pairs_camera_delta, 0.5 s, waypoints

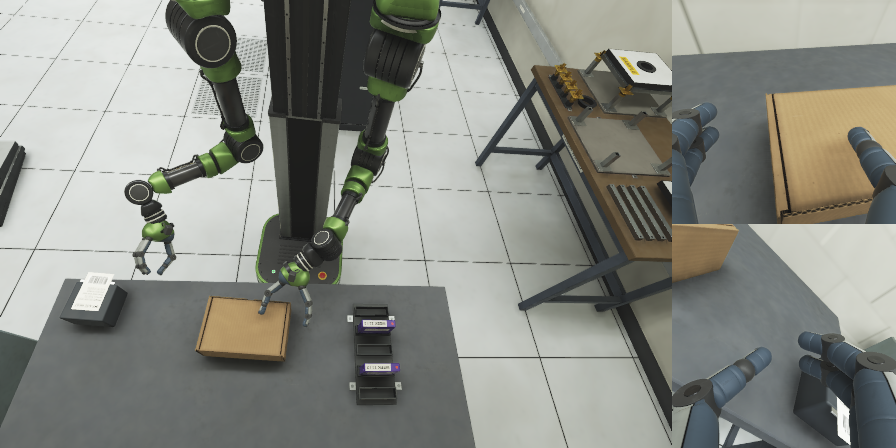R -545 137 963, -2 98 -20, -60 -18 -78, 23, tips 0 -20 144, 12 21 146, -12 20 146. L -147 261 922, -23 96 -15, -97 -22 9, 115, tips 0 67 145, 12 -65 147, -12 -66 147. Base. Camera 1930, 10 -50 -86

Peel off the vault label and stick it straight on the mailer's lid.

R: position x=-99 y=-28 z=+13 rotation rx=-0.7 ry=-23.8 rz=+8.0 grip=+1 thumb thumb_x=+0 thumb_y=-1 thumb_z=+1 index index_x=+0 index_y=-1 index_z=+1 middle middle_x=+0 middle_y=+0 middle_z=+1 | L: position x=+13 y=+47 z=-60 rotation rx=+3.5 ry=+20.8 rz=+8.5 thumb thumb_x=+0 thumb_y=+0 thumb_z=+0 index index_x=+0 index_y=-1 index_z=+0 middle middle_x=+0 middle_y=+0 middle_z=+0 | base forward=+0 left=+0 turn_left=+0.0
